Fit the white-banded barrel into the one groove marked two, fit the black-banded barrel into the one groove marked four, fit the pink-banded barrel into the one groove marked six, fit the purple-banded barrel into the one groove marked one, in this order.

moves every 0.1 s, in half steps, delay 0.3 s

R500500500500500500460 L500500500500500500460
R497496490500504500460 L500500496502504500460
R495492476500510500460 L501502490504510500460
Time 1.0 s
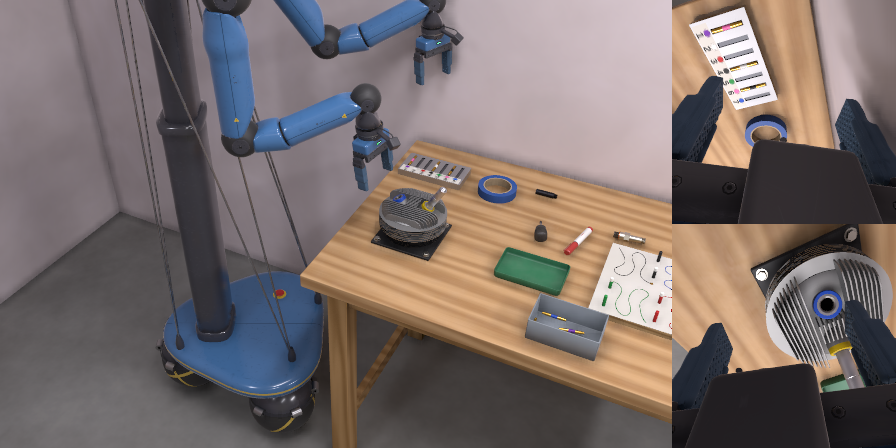C537 R523764643512599501564492576094e439728637 L570745748507600499581495558094e491714746

R493488454498518498500 L500506480506520499460
R488484431498528498460 L501510470508532499460
R484478413498534498460 L502514462512540499460
R483476403496538496460 L501514458514542498463
R483474399496540496500 L499514458514544500500
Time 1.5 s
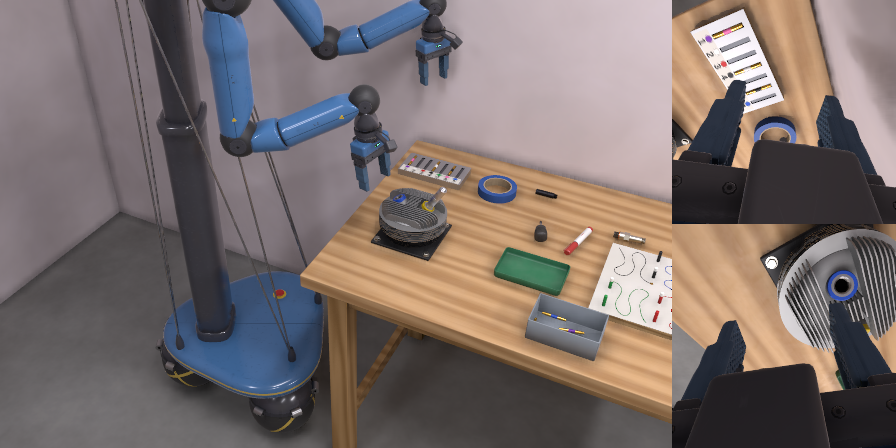C537 R522762635513599499572492569063e438728637 L571746744507600501587493548054e491714745

R483474399496542496500 L502516460514544502500
R485474401495542494500 L502516460512544503500
R483474399497540494500 L501514458512544503500
R483474399497540494500 L501514458514544502500
R485474399495540492500 L503514457515544504500
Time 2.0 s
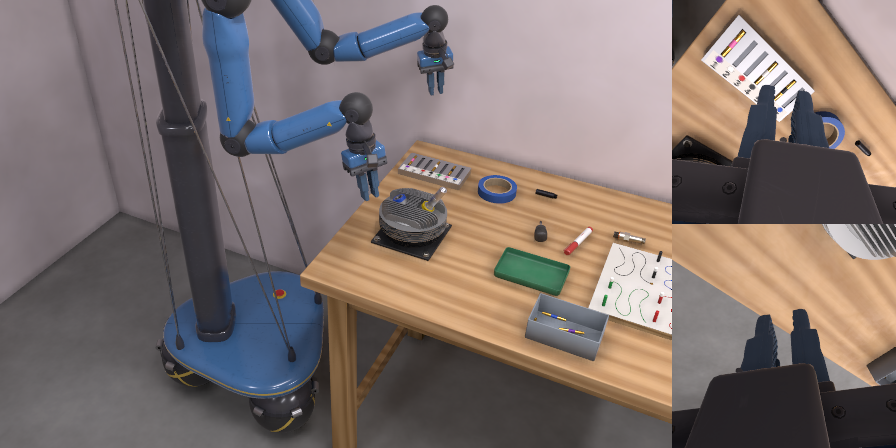C537 R517756609515599492592490538016e438728637 L571750733509599511599490508016e490715738

R485474397495540492500 L502514460515542506500
R483472397497540492500 L502512462513540505500
R485472399497540492500 L502510468511532505500
R485472399497540490500 L502508478508522503500
R485474399497540490500 L501504488504512502500
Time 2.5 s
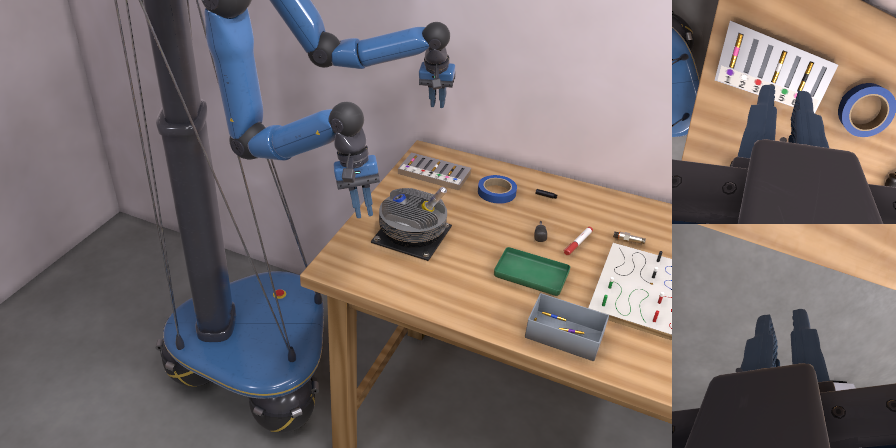C537 R513749581517597484599483502016e445728634 L572754722511597520594496466016e490714732

R483474399497540490500
R483474403499538488500
R484474411499536488500
R488478427497528492500
R492486449497520494500
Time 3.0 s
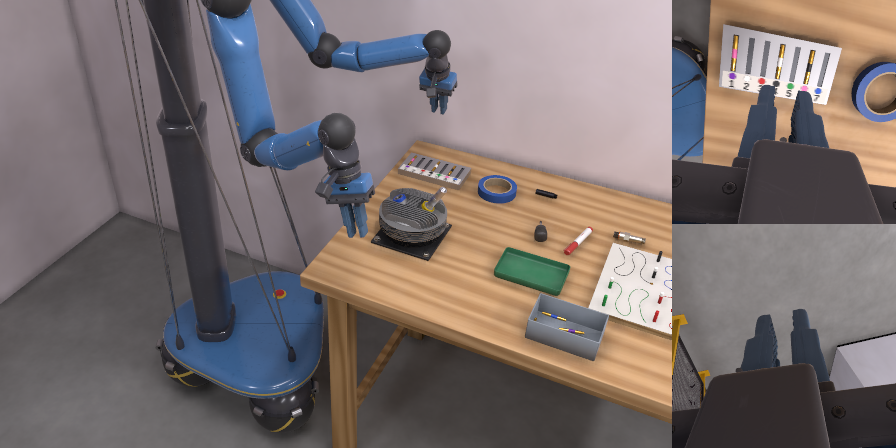C537 R509742554518595476591474466016e453726622 L572756718512597523588500453016e490713729

R497492472500512496500
hold
hold
hold
hold
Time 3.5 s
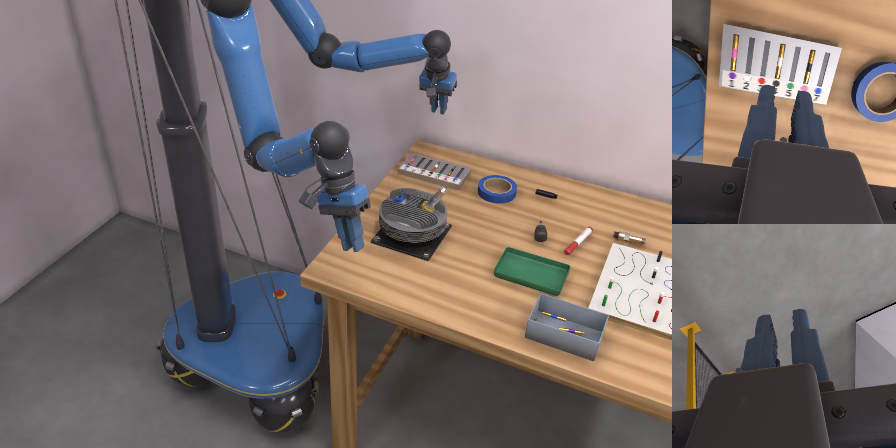C537 R506738539519594472580468449016e456723612 L572756718512597523588500453016e490713729

R498502500
R498508500e500508500 L498508500e500508500
R500520500e500522500 L498520500e500522500
R500532500e500536500 L500534500e500536500
R500544500e500542502 L502544500e500542500
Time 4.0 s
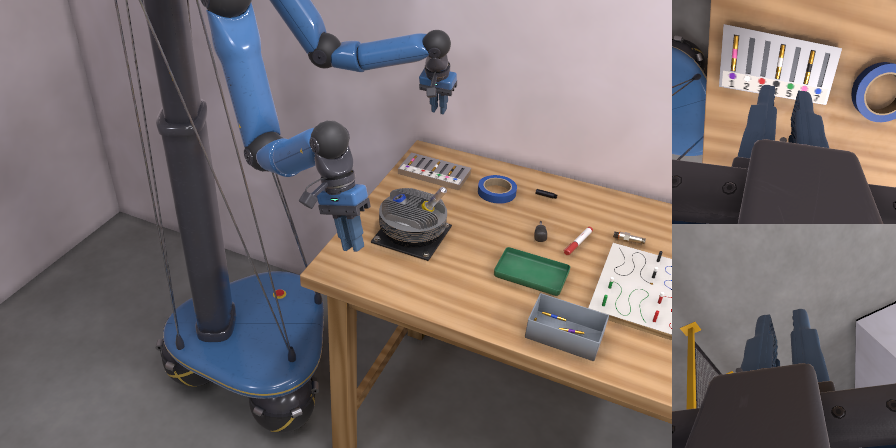C537 R506738539519594472580468449016e456723613 L572756718512597523588500453016e490713729

R500552500e496544504 L500552500e498544500
R500552500e496542504 L500550500e498542500
R500540500e500540502 L500540500e500540500
R500536500e500540500 L500536500e500540500
R500536500e500540500 L498538500e500540500
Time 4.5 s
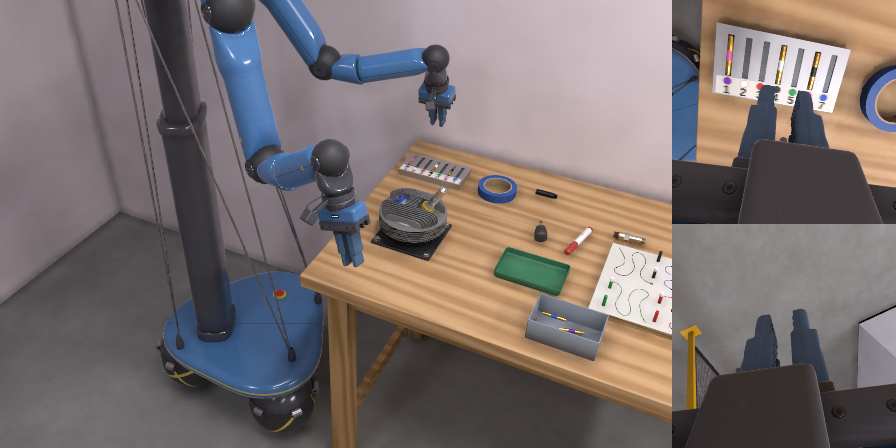C537 R506750539519594472580469449016e456732613 L572768718512597523588500453016e490722729

R500538500e500540500 L498540500e500540500
R500538500e500540500 L500538500e500540500
R500540500e500540500 L500540500e500540500
R500538500e500540500 L500538500e500540500
R498540500e500540502 L500540500e500540500
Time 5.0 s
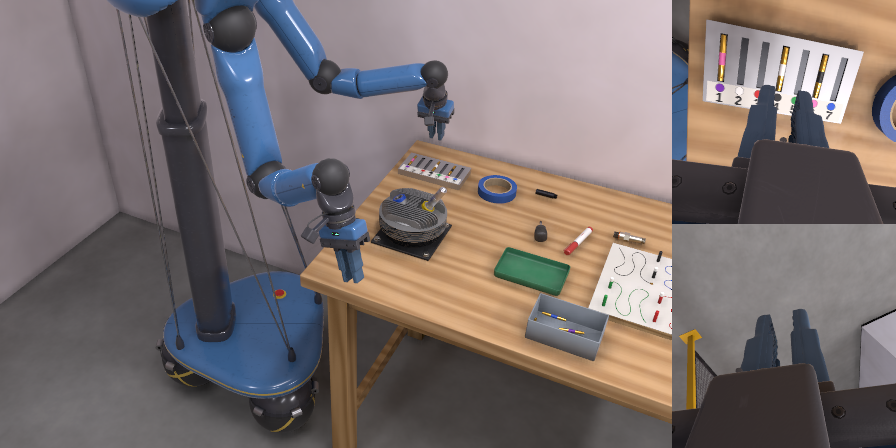C537 R506760539519594472580468449016e456743613 L572779718512597523588500453016e490733729

R498538500e500540500 L500538500e500540500
R500532500e502540498 L500530500e502540500
R500518500e504530496 L500518500e502532500
hold
hold
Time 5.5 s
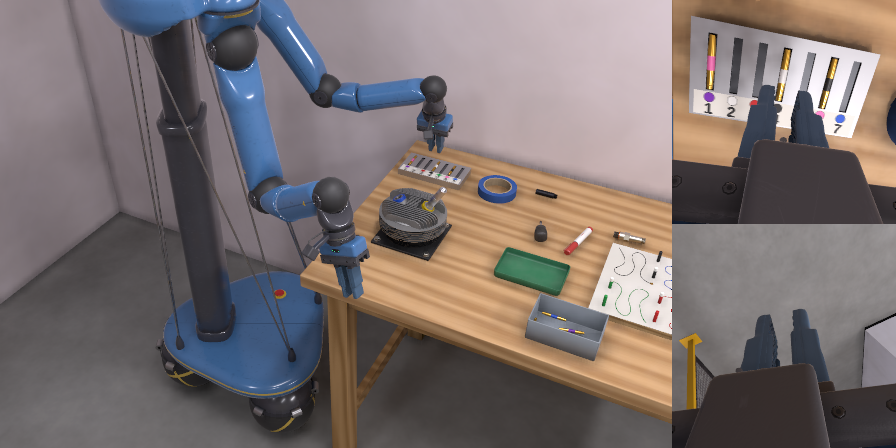C537 R506771539519594472580469449016e456754613 L572790718512597523588500453016e490744729

hold
hold
hold
L503510506
L505522511500502500500
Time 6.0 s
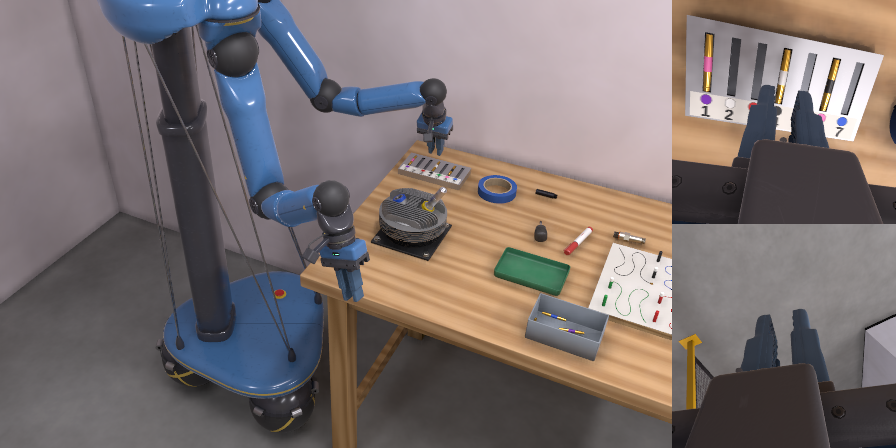C537 R506773539519594472580468449016e456758612 L572791718512597523588500453016e490748729

L510538519
L511548523
L508546519
L505538511
L502526504
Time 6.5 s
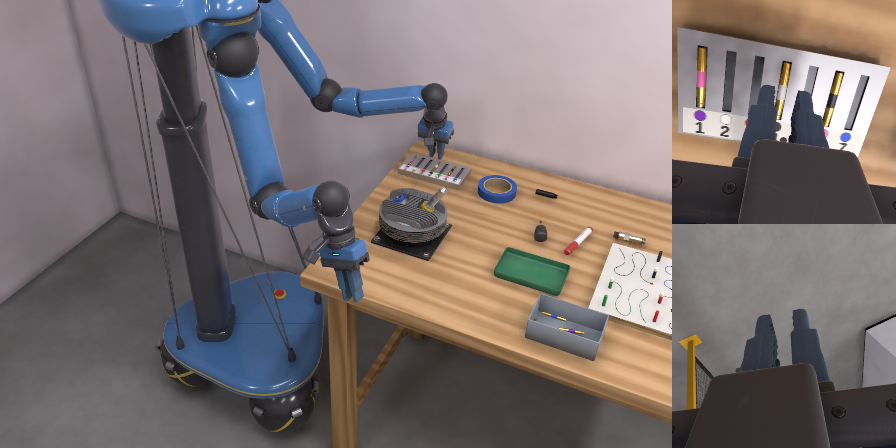C537 R506773539519594472580468449016e456758612 L574797721512597523588500452016e490748730

R500500500 L500514500
L500506500
hold
hold
hold
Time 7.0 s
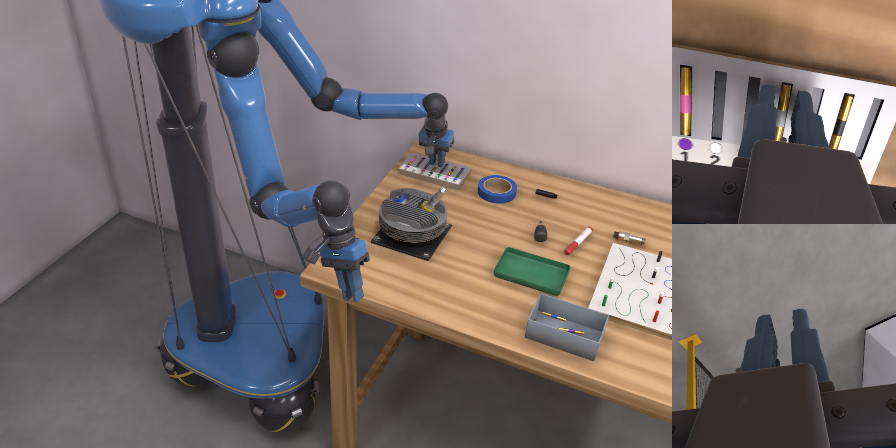C537 R506773539519594472580468449016e456758612 L575805723512597523588500452016e490748731

L500504500500500502484
hold
hold
hold
hold
hold
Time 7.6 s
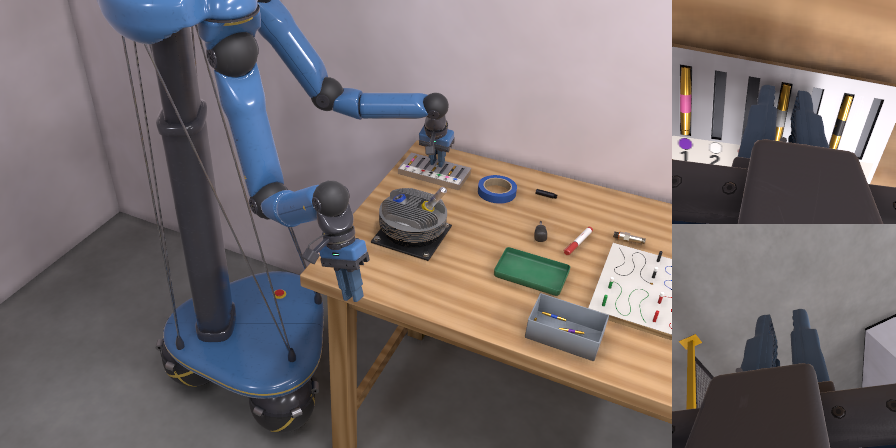C537 R506773539519594472580468449016e456758613 L575805723512597523588500452016e491748731

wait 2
L498498500
L496490500
L490476505
L481468512
L460478523
L445492530
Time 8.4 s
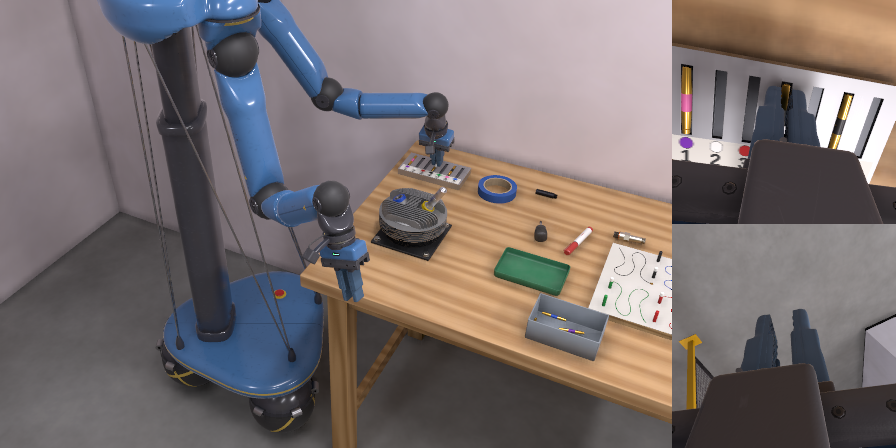C537 R506773539519594472580469449016e456758612 L575804723512597523588501452007e491748731

L454508525500500500500
L475518515
L491514507
hold
hold
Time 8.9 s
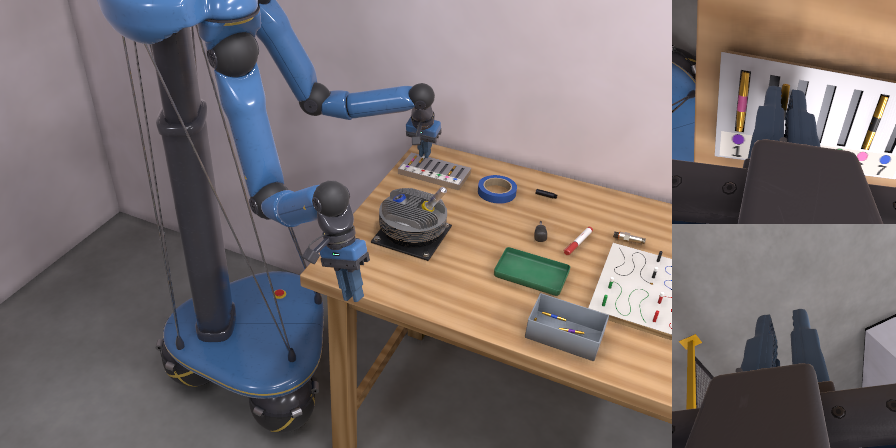C537 R506773539519594472580468449016e456758612 L565800728512597522588500452007e481754735

hold
L498506500
L500512498
L500514498
L500510500
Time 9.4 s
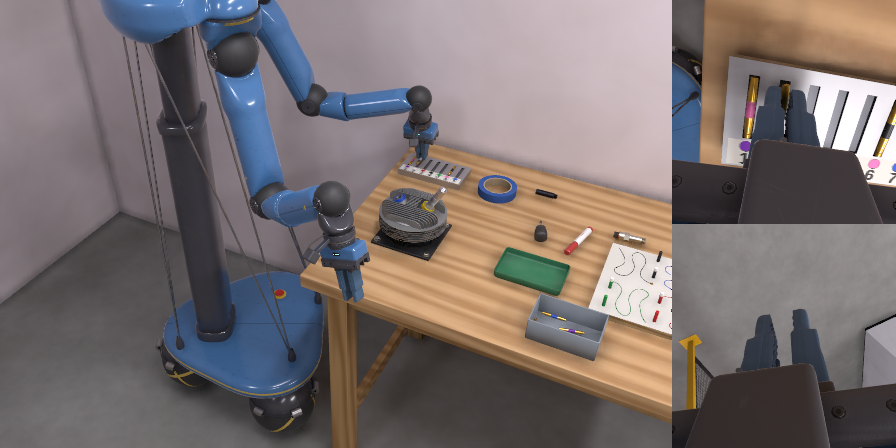C537 R506773539519594472580469449016e456758612 L563802729512597523588500452007e479755735

L500506500
hold
hold
L498502500500500500510
L498502500500500500509
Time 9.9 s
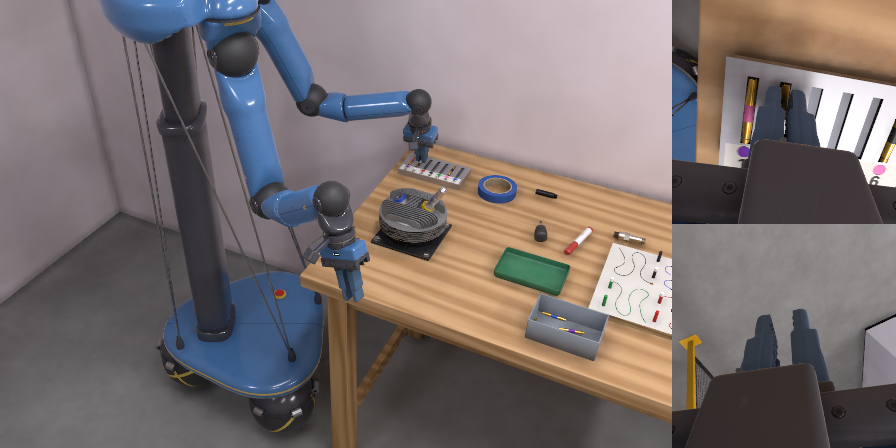C537 R506773539519594472580468449016e456758613 L563805729512597523588500452007e479755735

hold
hold
hold
hold
hold
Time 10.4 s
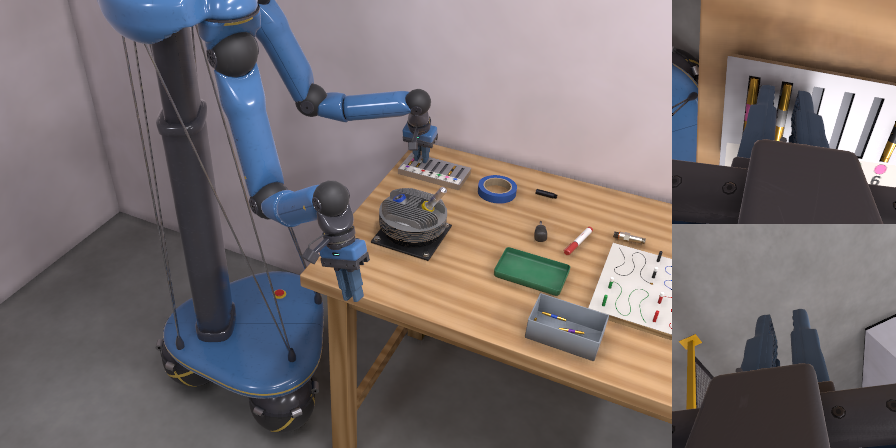C537 R506773539519594472580468449016e456758613 L563805729512597523588500452016e479755735

hold
L500494502
L502488500
L513478492
L526472483
L549482468
L568498456
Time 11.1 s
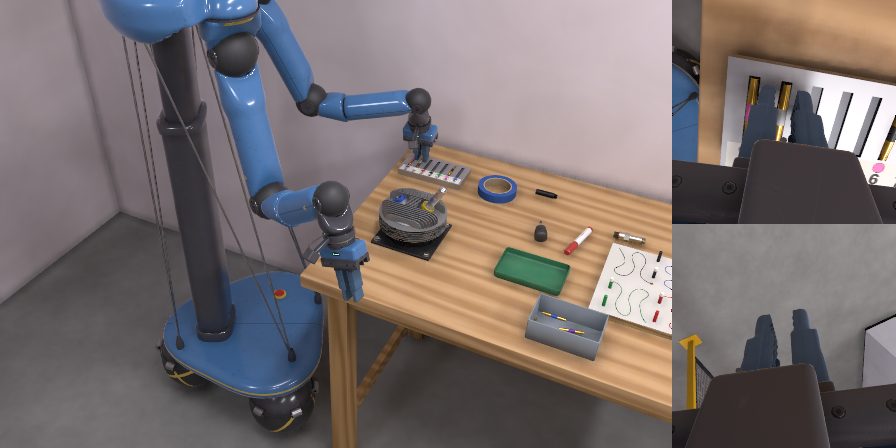C537 R506773539519594472580468449016e456758612 L563803729512597523588500452016e479755735

L573504454
L568504456
L551502468
L532500480
L513500491
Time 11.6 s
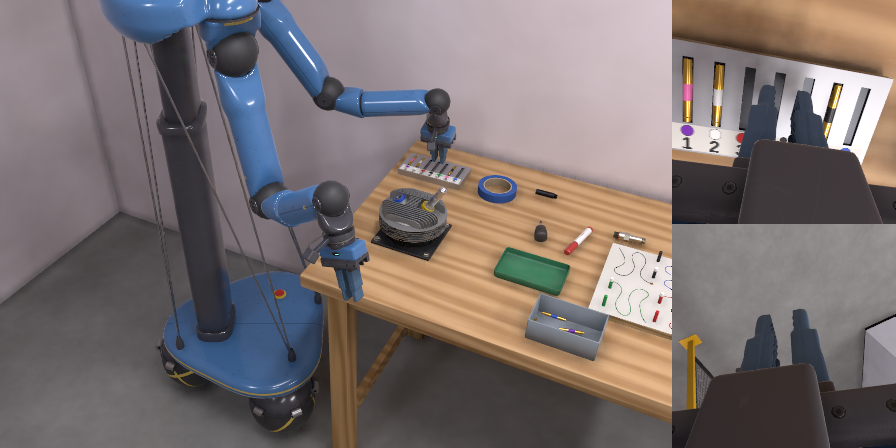C537 R506773539519594472580468449016e456758612 L577801720512597523588501452016e494746729

hold
hold
hold
L505508506
L507516509
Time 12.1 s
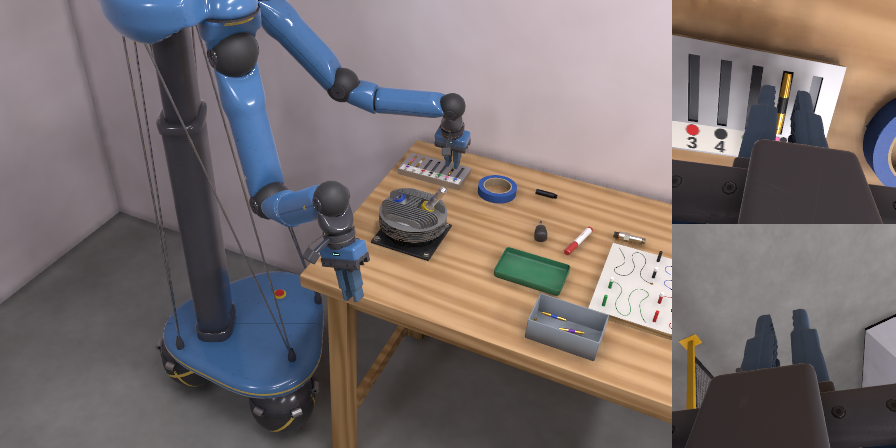C537 R506773539519594472580468449016e456758613 L585801715512597523588501452016e502738726

L505516508
L500514502
L498508500
hold
L500502500
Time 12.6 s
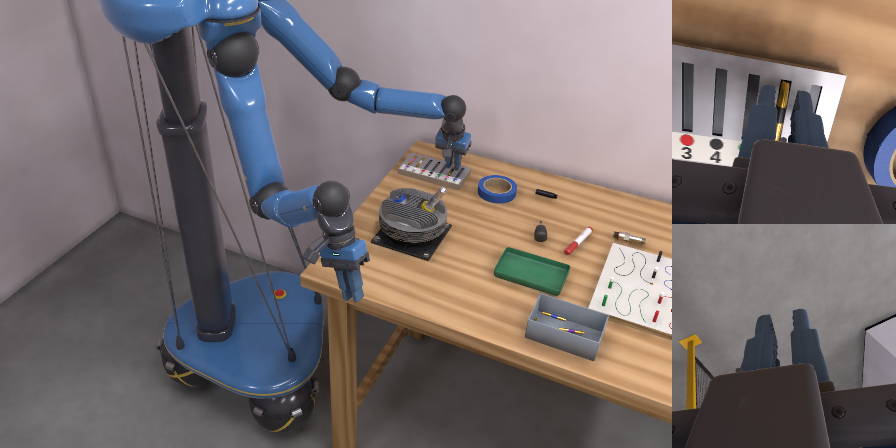C537 R506773539519594472580468449016e456758612 L586804716512597523588500452016e503738726

hold
hold
L500502500500500500484
hold
hold
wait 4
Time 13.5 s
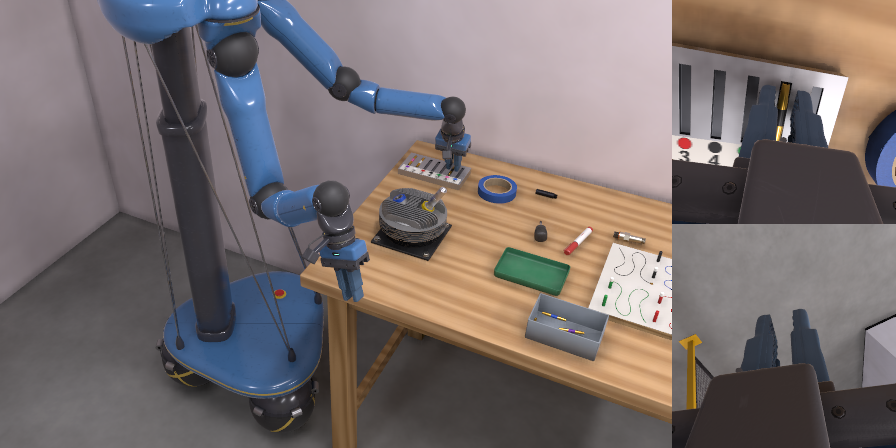C537 R506773539519594472580468449016e456758613 L586805716512597523588500452010e503738726

hold
L500496500
L498488502
L490476505
L479468512
L460478523
L443494530500500500500
L452510525
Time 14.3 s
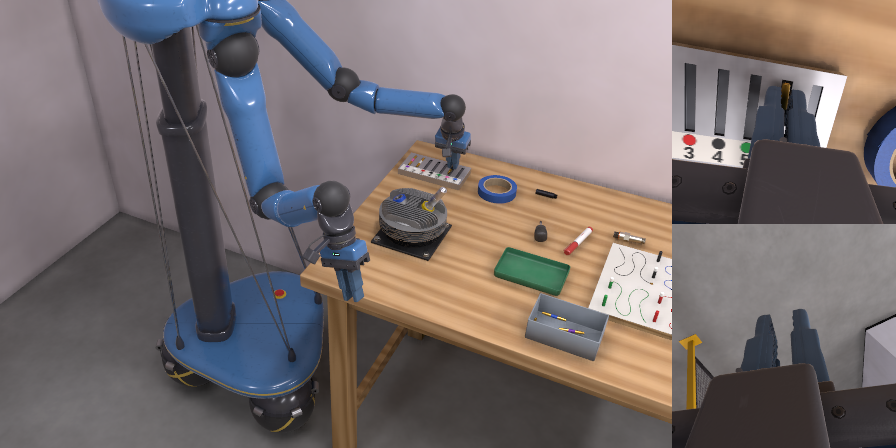C537 R506773539519594472580469449016e456758612 L585802717512597523588500452007e502739727

L475518515
L493514507
hold
hold
hold
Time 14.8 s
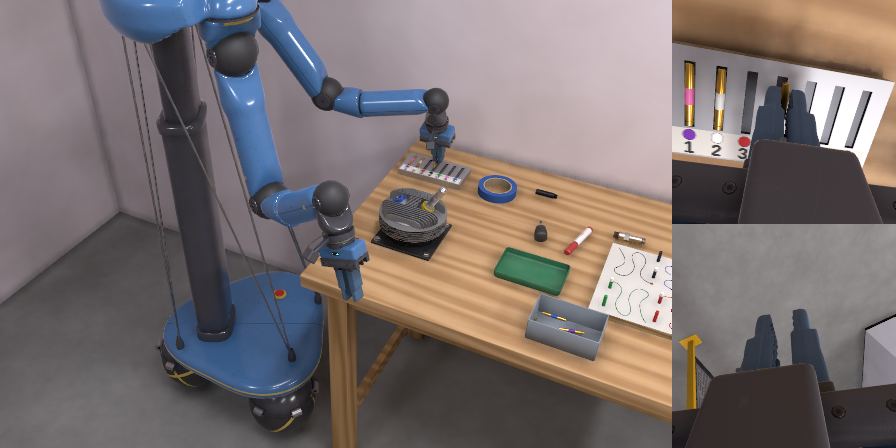C537 R506773539519594472580468449016e456758612 L575801722513597522588500452007e491748731

hold
hold
L498506500
L498512498
L500514498
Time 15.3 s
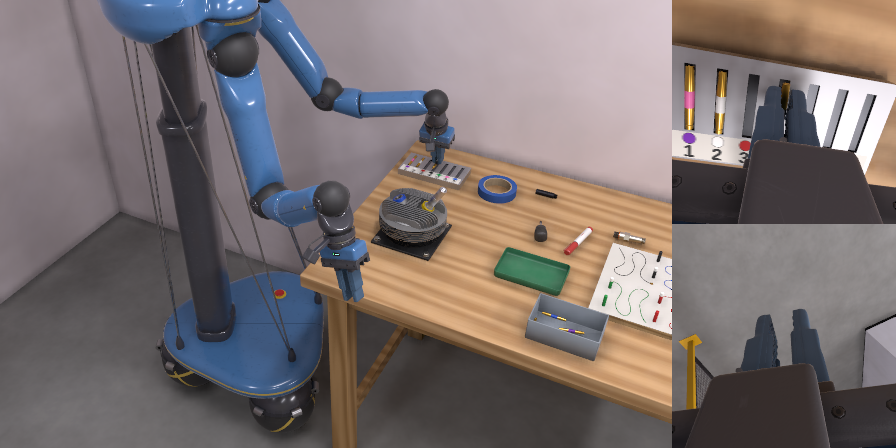C537 R506773539519594472580468449016e456758612 L575802723512597523588500452007e491748731

L500510500
hold
hold
hold
L500500500500500500510
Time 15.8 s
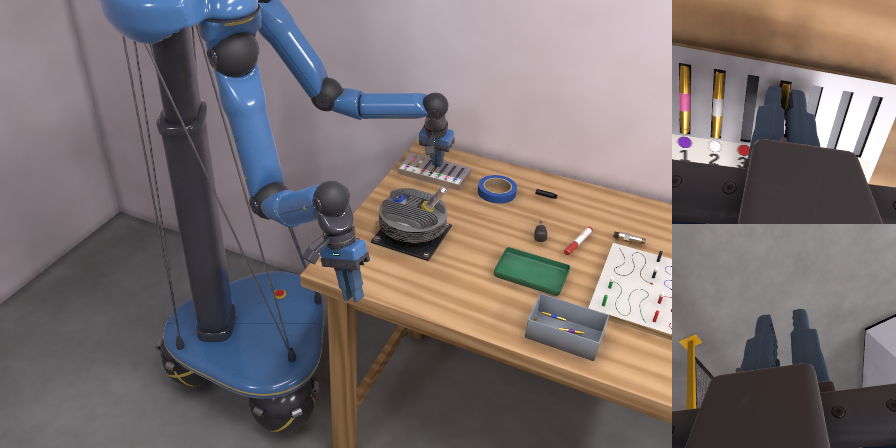C537 R506773539519594472580468449016e456758613 L575805722512597523588500452007e491748731

L500500500500500500509
hold
hold
hold
hold
hold
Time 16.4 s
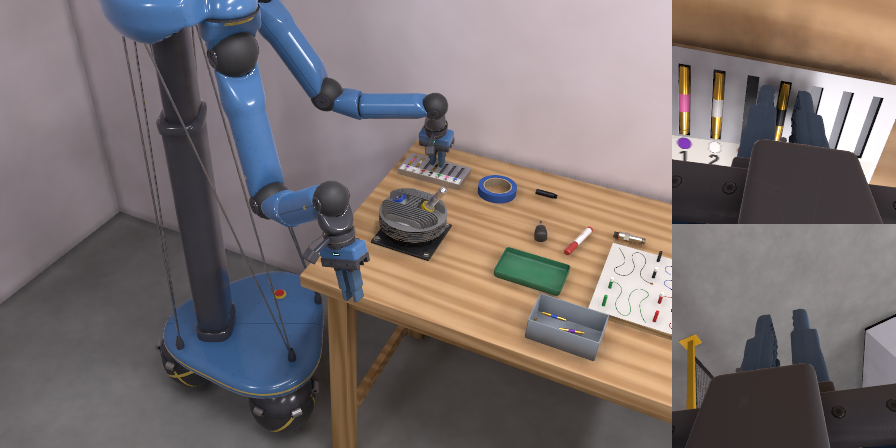C537 R506773539519594472580468449016e456758612 L575805722512597522588500452016e490748731

hold
L500492500
L496484502
L481478508
L460476519
L439488529
L425502534
L437506529
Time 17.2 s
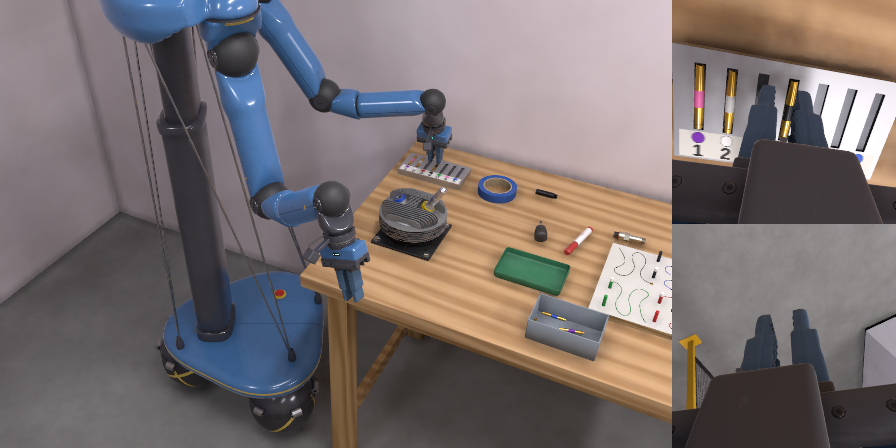C537 R506773539519594472580469449016e456758612 L572801724513597522588500452016e489750732

L460504521
L481504510
hold
hold
hold
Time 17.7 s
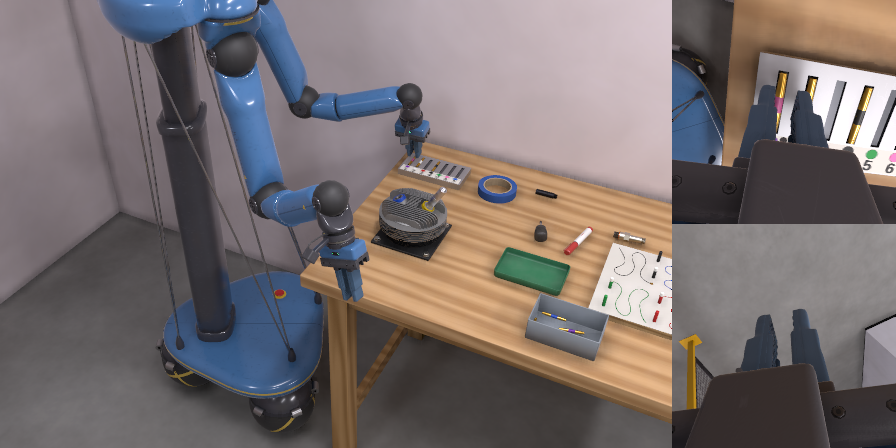C537 R506773539519594472580468449016e456758612 L557801731513597522588499452016e474757737

L503508506
L505516510
L505516506
L502512502
L500508500
